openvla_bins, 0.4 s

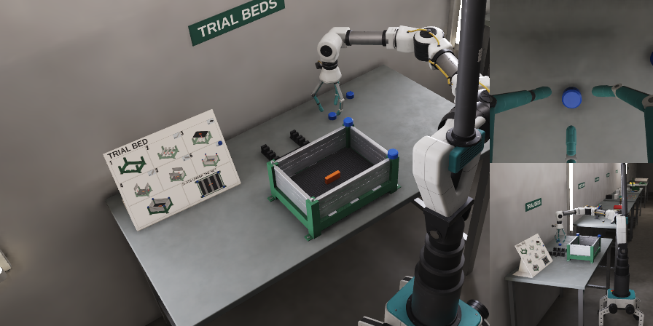R 359 -227 2185, 14 74 66, 99 -11 -8, 68, tips 0 -39 199, 35 20 199, -35 20 199. Base. Camera 1368, -14 -74 -66

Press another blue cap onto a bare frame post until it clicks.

131 140 139 128 128 128 59 128 134 127 123 125 127 133 125 127 128 128 128
